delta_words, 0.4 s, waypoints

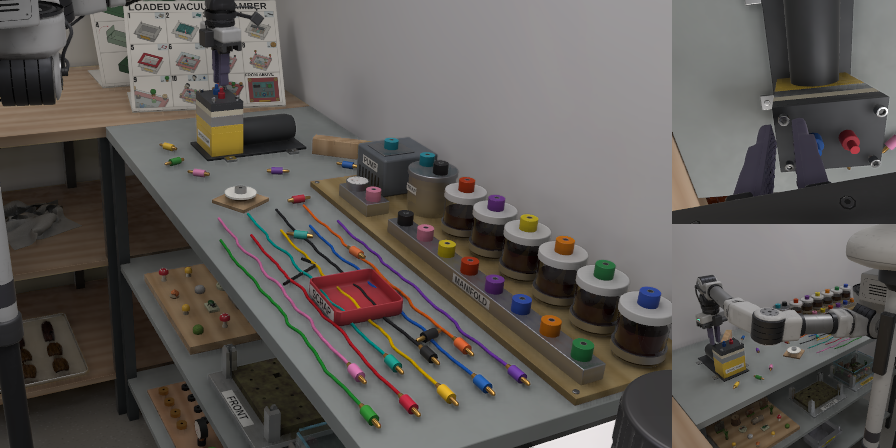R -235 526 1924, 0 100 0, 56 0 -83, 16. Base. Camera 680, 2 41 91, 100 -5 0

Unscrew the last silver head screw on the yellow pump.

R left 40 down 2 near 20 cw 18 B500500500
